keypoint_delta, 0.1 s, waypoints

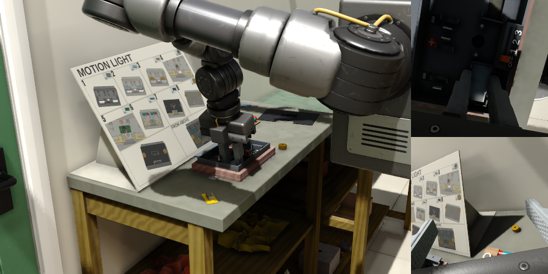R 162 302 1386, -99 10 1, 2 19 98, 110. L 48 459 1062, 14 97 22, 85 0 -53, 21. Base. Camera 486, -1 35 94, 100 3 0

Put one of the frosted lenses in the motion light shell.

R500500500 L500501500504500498496500502 B501500500
